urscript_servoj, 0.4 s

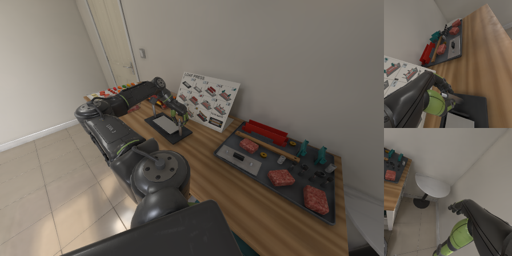R joints 155 72 -91 123 -68 107 -126, 278 -287 365, 0 0 -100, 100 0 0, 96, tips 15 -12 123, 21 106 124, 4 106 125, -13 107 122, -28 104 102. L joints 87 123 -86 82 125 -80 -73, 169 642 96, -1 2 -100, -87 49 1, 9, tips 18 -35 124, 24 -59 125, 6 -60 125, -10 -43 56, -22 -42 51. Torso joints 396. Base. Head 71 37. Camera 45 81 499, 26 75 -60, 94 -33 0
servoj([2.7064, 1.2617, -1.5844, 2.1450, -1.1877, 1.8651, -2.2023]) # right
rq_move(0) # right
set_thumb([0.015, -0.012, 0.123]) # right
set_index([0.021, 0.106, 0.124]) # right
set_middle([0.004, 0.106, 0.125]) # right
set_ring([-0.013, 0.107, 0.122]) # right
set_little([-0.028, 0.104, 0.102]) # right
servoj([1.5233, 2.1522, -1.5040, 1.4304, 2.1887, -1.3910, -1.2813]) # left
rq_move(231) # left
set_thumb([0.018, -0.035, 0.124]) # left
set_index([0.024, -0.059, 0.125]) # left
set_middle([0.006, -0.060, 0.125]) # left
set_ring([-0.010, -0.043, 0.056]) # left
set_little([-0.022, -0.042, 0.051]) # left
set_torso([0.396])
set_base([0.000, 0.000, 0.0000])
set_head([1.2369, 0.6495])

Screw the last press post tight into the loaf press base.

servoj([2.7080, 1.2626, -1.5834, 2.1455, -1.1862, 1.8666, -2.2022]) # right
servoj([1.5057, 2.2055, -1.5061, 1.5121, 2.1586, -1.2686, -1.1174]) # left
rq_move(208) # left
set_thumb([0.018, -0.030, 0.124]) # left
set_index([0.024, -0.065, 0.125]) # left
set_middle([0.006, -0.064, 0.125]) # left
set_ring([-0.010, -0.043, 0.055]) # left
set_little([-0.021, -0.041, 0.052]) # left
set_base([0.000, 0.000, -0.0005])
